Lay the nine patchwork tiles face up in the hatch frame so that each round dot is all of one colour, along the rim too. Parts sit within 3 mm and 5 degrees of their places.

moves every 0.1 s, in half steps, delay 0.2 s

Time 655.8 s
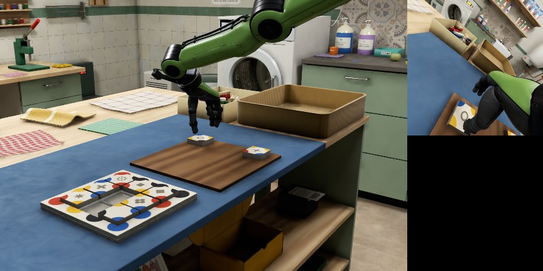C516 R501589561508600496566498575067t515506624i524587625m507587625r490540565e539511507

R494528490504498507500
R498520497
hold
hold
R500500500500500500500
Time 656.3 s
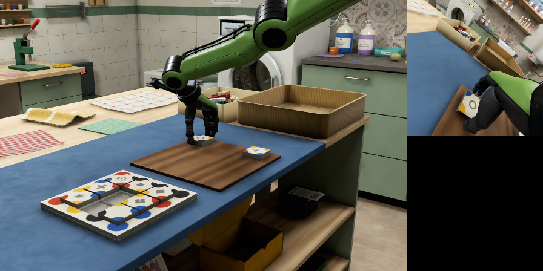C516 R499594559503600499564499577067t515506624i524587625m507587625r490540565e540515505

hold
Rt500505500i500496500m500496500
Rt500513500i500488500m500488500
Ri500488500m500488500
Rt500502500i500499500m500499500
Rt501511499i499498500m499497499r500500499
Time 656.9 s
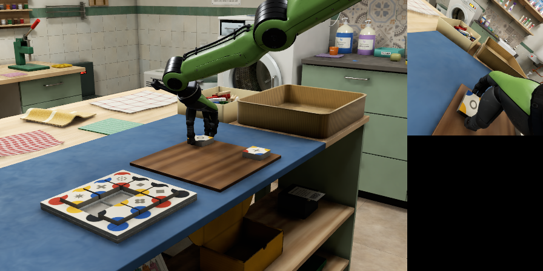C516 R499595559502600499564499577052t515513624i524580626m507580626r490540565e540515505

Rt502524496i499492499m499492497r500500497
R500498500t502530493i499486498m499486496
R498490501499500498500r500500497
R497478499498500497500t502531492i499481496m500482495r500500497
R496466497496500493500
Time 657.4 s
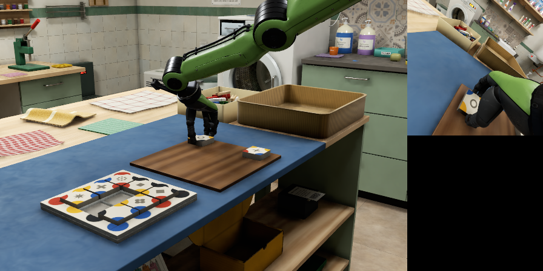C516 R499595559502600499564499577048t515516624i523580626m506580625r490540563e540515505

R496460493498502492500i499482497r500501497
R493466474499508494500r500501497
R490478449500514496500
R483490425501518497500t502531492i498484497m499484496r500501498
R483498413503520501500
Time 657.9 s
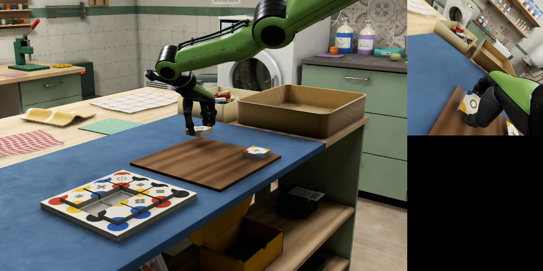C516 R498587555508600497567497575048t515516624i524579625m507579625r490541558e540513506

R481500401504522500500t502530492r500501498
R483498395505524502500
R484498399505524502500
R486498409504520503500
R490498432504514503500
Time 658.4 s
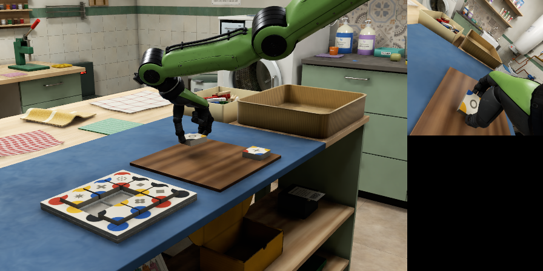C516 R493586532507600499580495560048t515516624i524579625m506579625r490543556e538518497

R493496456503510501500
R497498479
hold
R499500498
hold
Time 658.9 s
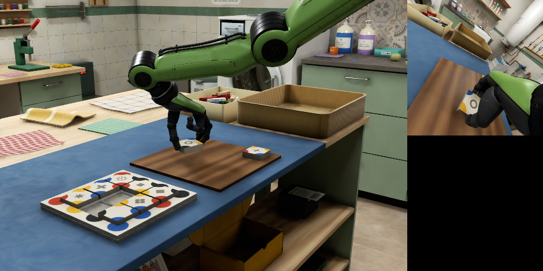C516 R492586519506600501585495552048t515516624i524579625m506579625r490543555e537521490

R500500500500500500500
hold
B502500505
B507500517
B515500535
R496500493 B523501555
B528502571
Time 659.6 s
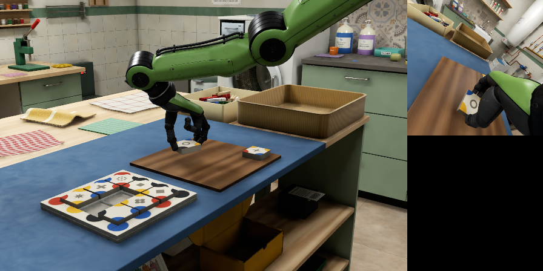C516 R489586516505600501584495553048t515516624i524579625m506579625r490543555e535521489

R496500491 B531503581
R500498496 B531503582
B530503578
Rt501530493m500485496 B526503567
B519502552
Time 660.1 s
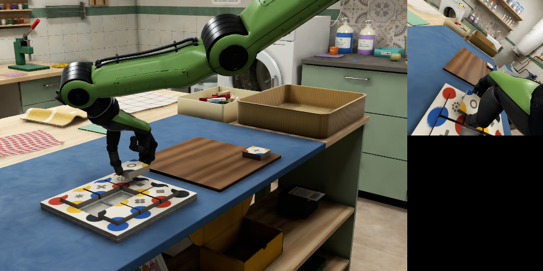C516 R457586471505600502569495572048t515516624i524579625m506579625r490543555e508521456

B511502531
R503498506
R503496510t502529493i499485497
Ri499486498
hold
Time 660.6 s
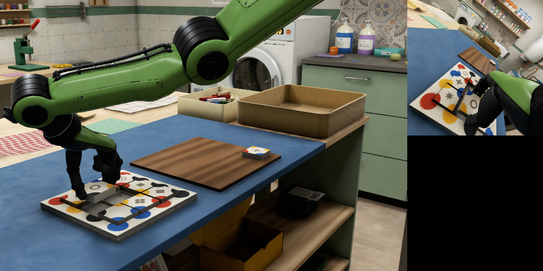C516 R449586452505600503561494579048t514515624i524578625m507579625r490543555e501521442

Rt503528494
hold
hold
hold
B500500500
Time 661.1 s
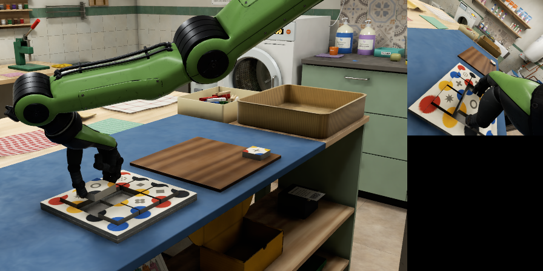C516 R449586453505600503561495579048t514515624i524578625m507579625r490543555e501521442

hold
Rt503529493
hold
hold
R502514498498502500500t503531492i498484497
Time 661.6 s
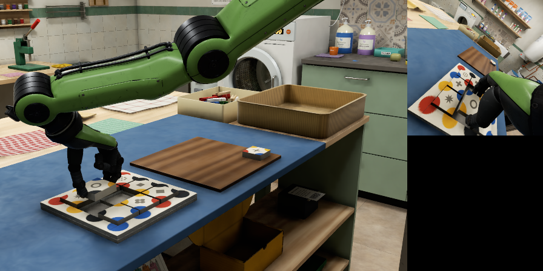C516 R449586453505600503561495579048t514515624i524578625m507579625r490543555e501521442

R501528496496502501500
R501534496496502501500
R500532498496500503500
R502524500496500503500
R502514498
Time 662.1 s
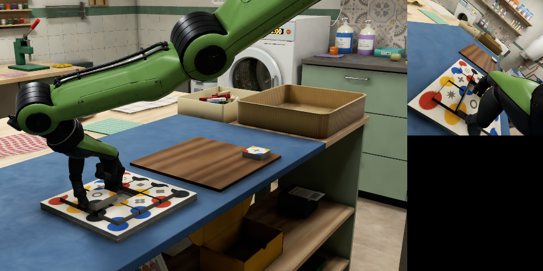C516 R449591452505600500562497578048t514515624i524578625m507579625r490543555e500519440

R500506498
R500502498500500502500
Rt503530493
R500500500
Rt503523496i499488499m499489498
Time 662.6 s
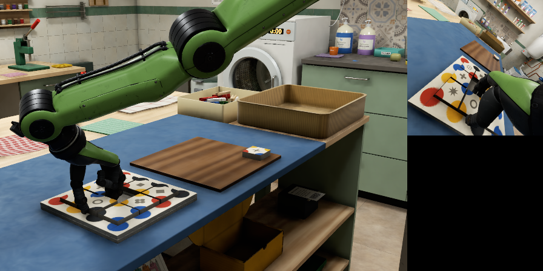C516 R449594452503600499562499578048t514516624i524578625m507579625r490543555e499518438

Rt501508499i500496499m500496499
Rt500499500i500501500m500501500
Rt500498500i500502500m500502500
Rt500497500i500503500m500503500
Rt500496500i500504500m500504500
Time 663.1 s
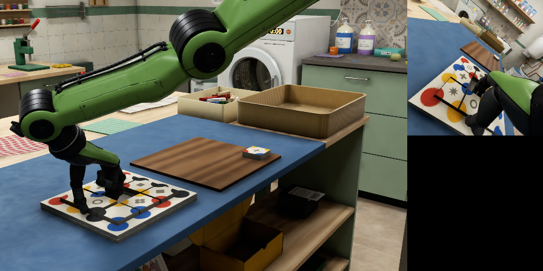C516 R449594452503600499562499578052t514514624i524581625m507581625r490543555e499518438

Rt501490500i500508500m500508500r500498505
Ri500505500m500505500r500497506
Rt501493500i500502500m500502500r500498507
Rt500499500r500500506
Rt500501500
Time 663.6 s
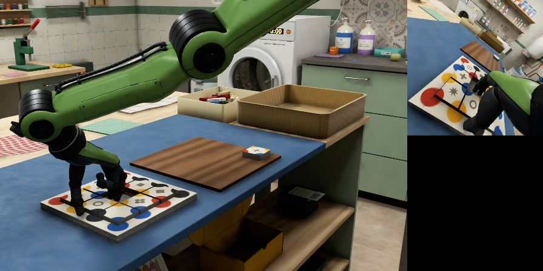C516 R449594452503600499562499578068t515505624i524588625m507588625r490540560e499518438

R500490500500500498500t500502500
R498480502502498498500t500502500r500500501
R486476512500494502500
R476482526499488508500
R462488542498480514500
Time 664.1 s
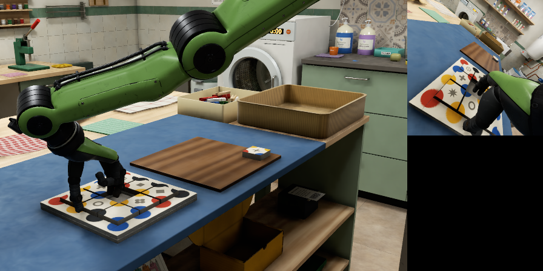C516 R449592452504600500561498579067t515506624i524587625m507588626r490540566e500518439

R451494554499472518500
R441496565502464524500
R434498570504456528500
R429500581509444533500
R426500586513432536500
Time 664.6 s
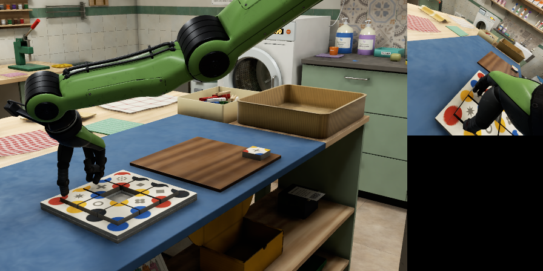C516 R434589467486599498537507593067t515506624i524587625m507588626r490540566e503522452

R435502580518424538500
R449502568519420536500
R469500553522416529500
R487496538525414521500
R506494525528412514500
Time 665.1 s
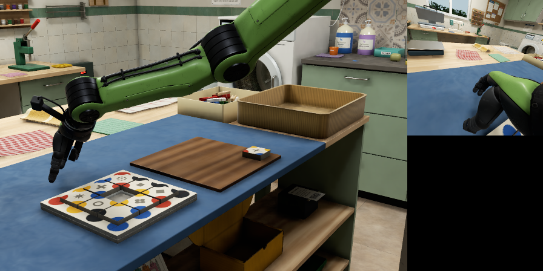C516 R418589485460592494471494595066t515506624i524587625m507588626r490540566e516526475

R521492517527414508500
R534492509529414504500
R545494503532414497500
R556496498531414493500
R566500494529414492500
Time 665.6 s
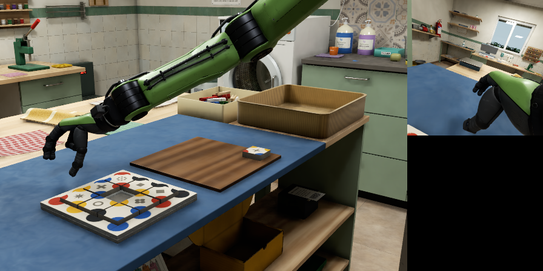C516 R423588489461591487418473551066t515506624i524587625m507588626r490540566e526520494

R577502489525412488500
R591504485522412485500
R604504480517412481500
R614504479513412480500
R622502478509414476500
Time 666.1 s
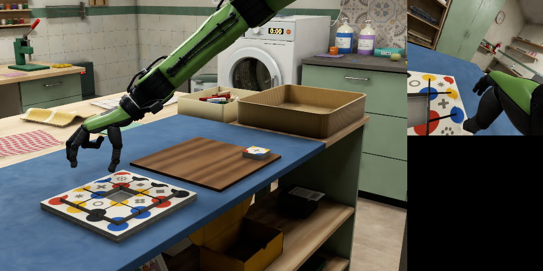C516 R445589486483598487409480465066t515506624i524587625m507588626r490540566e529499509

R626498477506416475500
R618494478502424475500
R605490482501434478500
R581490488497452482500
R555492492498468486500
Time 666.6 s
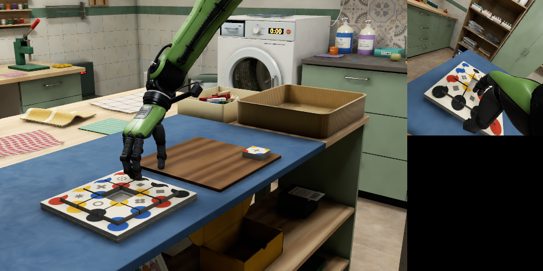C516 R476589481510599490451496413066t515506624i524587625m507588626r490540566e522484510

R528494496499484492500
R510496499
hold
hold
hold
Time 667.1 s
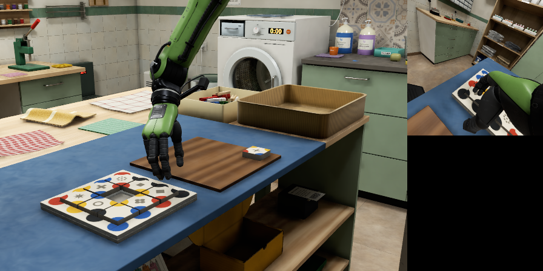C516 R484587480518598491464498407066t515506624i524587625m507588626r490540566e519481508

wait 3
B496500496
B485500485
B469501470
R507498507 B455502455
R512498512 B445503446
B441503443
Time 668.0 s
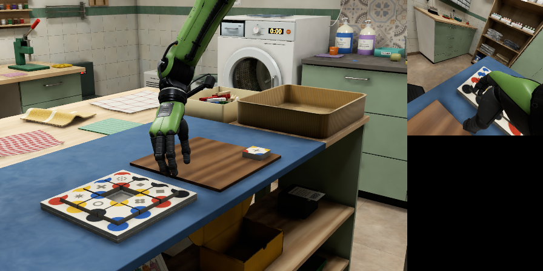C516 R489588488518598491460499408066t515506624i524587625m507588626r490540566e528481515

B444503446
B453502454
B466501467
R493500494 B482500484
R491500493
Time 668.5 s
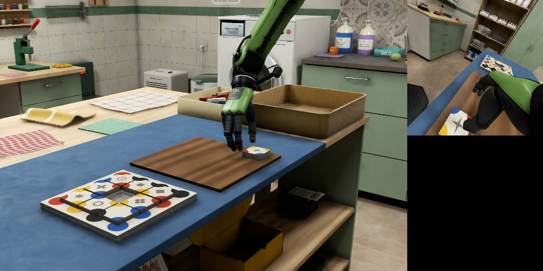C516 R533587529514598487443497418066t515506624i524587625m507588626r490540566e576481548

hold
hold
hold
hold
hold
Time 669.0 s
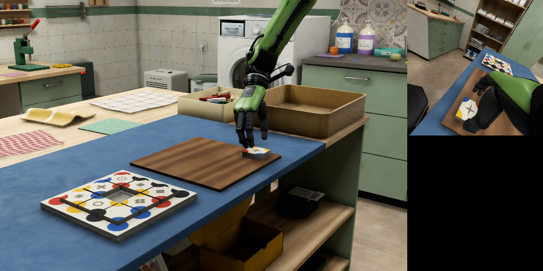C516 R535588531515598487441498419066t515506624i524587625m507588626r490540566e577481549

hold
hold
R498512496507500506500
R500524496512502512500
R503530497513502516500
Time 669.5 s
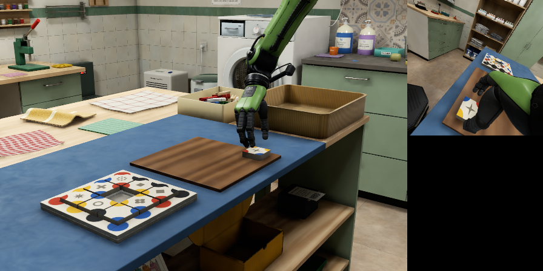C516 R535587531515598487441498419066t515506624i524587625m507588626r490540566e578481549

R503528497513502516500
R501522497512500512500
R501516497508500509500
hold
hold
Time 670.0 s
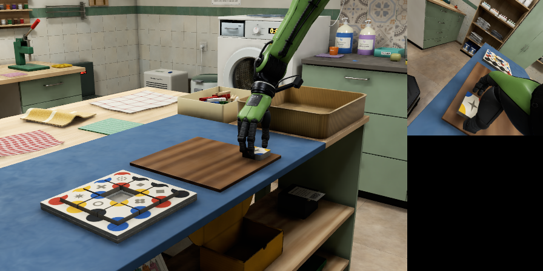C516 R535594531503600498440500420066t515506624i524587625m507588626r490540566e582484550

hold
hold
Rt500504500i500496500m500496500
R500500500t500512500i500488500m500488500
Rt500512500i500488500m500488500
Rt500501500i500499500m500499500
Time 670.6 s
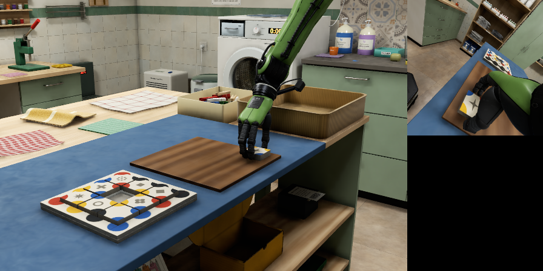C516 R535595531501600499440500420065t515507624i524586625m507587626r490540566e583485550

Rt500509499i499498499m500497498r500500499
Rt501522496i499492498m499492497r500500497
Rt502532493i499485498m499485496
Ri499485498r500500497
R500498500t503531493i499482498m500483496r500500497
R498488501495500493500t503531492i499483497
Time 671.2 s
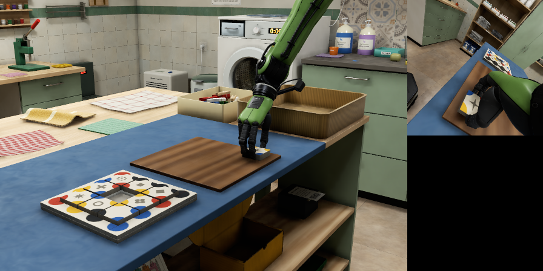C516 R535595531501600499440500420049t515516624i524579625m506579625r490540563e584485550

R494476502490500487500r500501497
R485466505485502485500
R475462507486506487500
R453474507491518500500r500501497
R433490505502528514500
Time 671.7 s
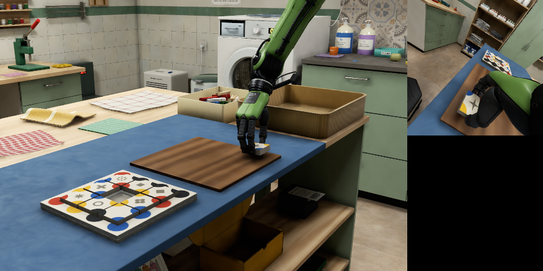C516 R534590531509599491440498420048t515515624i524578625m507578625r490541559e579482549

R414500507507540525500
R401502508509548531500t503530492i498485497m499485496r500501499
R386500508511560535500
R377496508509570535500t502529493m499486496
R380494504504582533500
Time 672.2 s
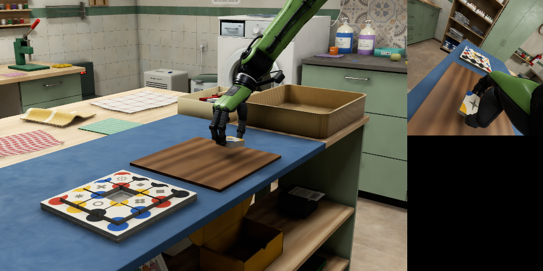C516 R513588533490599493419488443048t515515624i524578625m507578625r490543556e584490549

R390496498499590527500
R406500484493592518500
R419504470491594508500
R432504449485592496500
R445496434480588485500
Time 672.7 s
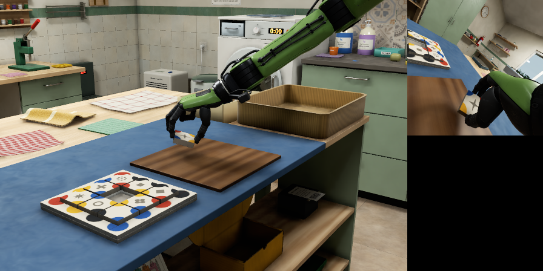C516 R487586534470595508405470504048t515515624i523578625m506578625r490543556e587511542

R468486427479578476500
R488478427481566471500
R501478441485546476500
R505480456490528482500
R506490478495514489500
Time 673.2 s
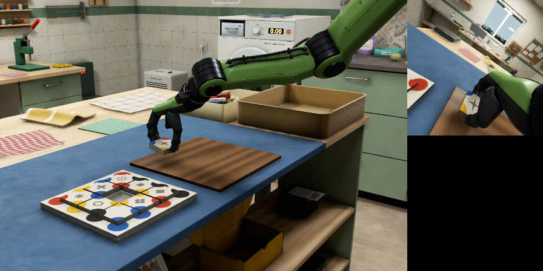C516 R476586518491599508430488571048t515515624i523578625m506578625r490543556e571532514

R502494490
hold
hold
B500500501
B502500510
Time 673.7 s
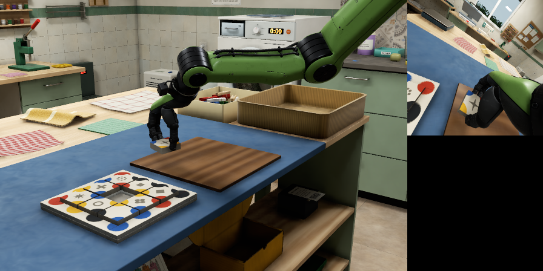C516 R478583513501600504439497580048t515515624i523578625m506578625r490543556e565533508

B505500527
B509500547
R495500493500500500500 B512501560
B513501565
B512501561
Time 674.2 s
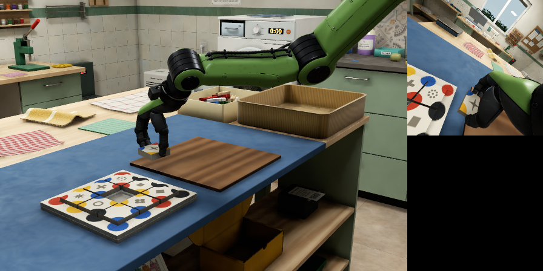C516 R468584492500600504431497572048t515515624i523578625m506578625r490543556e556533497

B510500549
B507500532
R503498504
R503500506
hold
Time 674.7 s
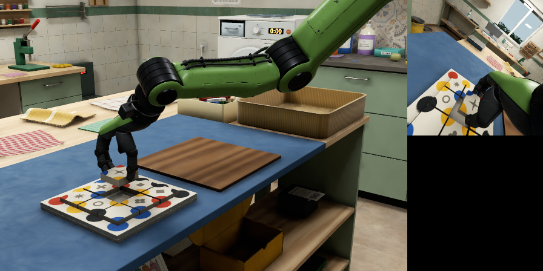C516 R458583463500600504421497561048t515515624i523578625m506578625r490543556e544533482

hold
hold
R499498496
hold
R500498500
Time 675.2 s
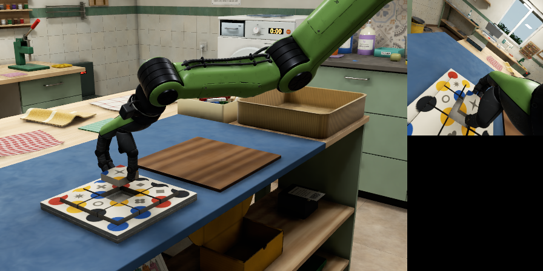C516 R458584464500600504421497562048t515515624i523578625m506578625r490543556e544533482

hold
hold
hold
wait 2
R501514496498498500500
R499528492496498499500
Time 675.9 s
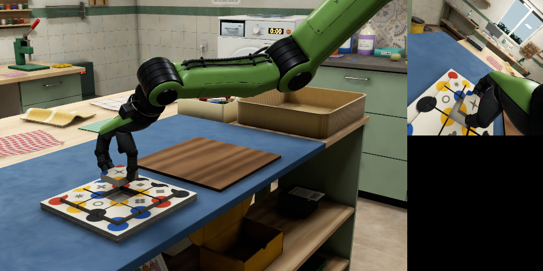C516 R458583464500600504421497562048t515515624i523578625m506578625r490543556e544533482

R501536494496498499500t501529493i499485498m500486497
R500532498496500501500
R502526500496500501500
R500514500
R500506500t502528494
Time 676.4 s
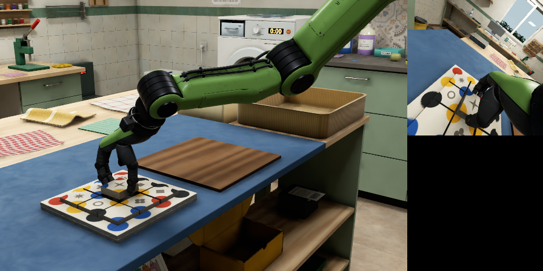C516 R458591463500600501421500561048t514515624i524578626m507579625r490543556e545534481

Ri499486498
Rt502527494m499486497
hold
Rt502521497i499490499m499490498
Rt500507499i500496499m500496499
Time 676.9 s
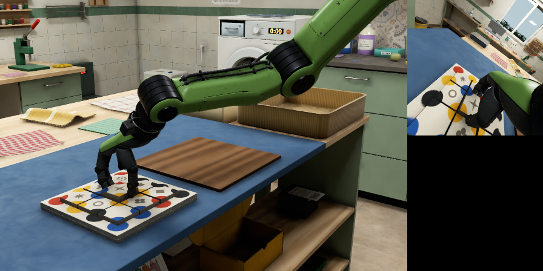C516 R458592463500600500421500561048t514515624i524578626m507579626r490543556e545535480

Rt500499500i500501500m500501500
Rt500498500i500502500m500502500
Rt500498500i500504500m500504500
Rt500497500i500504500m500504500
Rt501492500i500507500m500507500r500498504
Rt501494500r500499505
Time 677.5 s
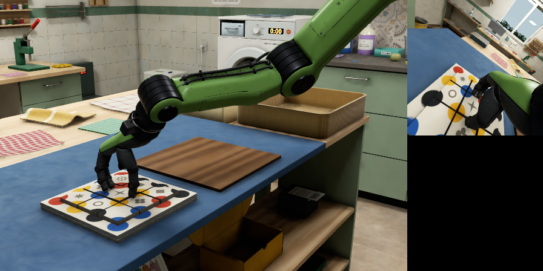C516 R458592463500600500421500561055t514512624i524581625m507582626r490543556e545535480

Rm500503500r500499506
Rr500499506
hold
R500490500502500500500t500501500r500499503
R500476498
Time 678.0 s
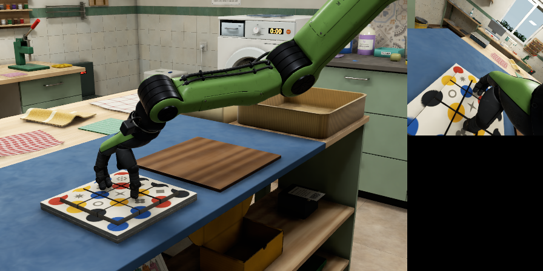C516 R458592463500600500421500561067t515506624i524587626m507587626r490541563e545535480

R500462498504500499500
R502454500506500499500
R500442500508500499500
R500436500508500499500
R500440498506500499500
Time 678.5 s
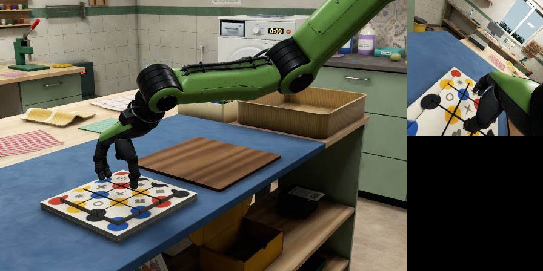C516 R458584463500600504421498561066t515506624i524587626m507587626r490540566e544533482

R502452498506500499500
R502472498
R500490500
hold
R500500500
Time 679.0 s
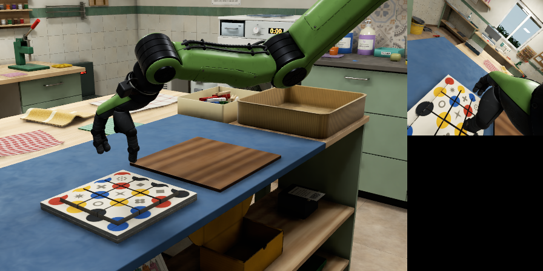C516 R458572463500600508420495560066t515506624i524587626m507587626r490540566e542531483

hold
hold
hold
hold
hold
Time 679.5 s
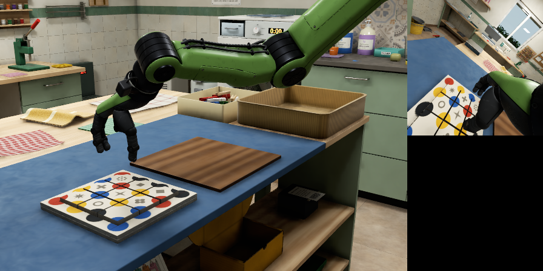C516 R458572463501600508421495561066t515506624i524587626m507587626r490540566e542531483

hold
hold
hold
hold
hold
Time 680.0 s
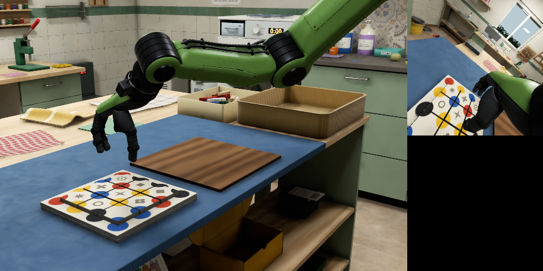C516 R458572463501600508421495561066t515506624i524587626m507587626r490540566e542531483

done
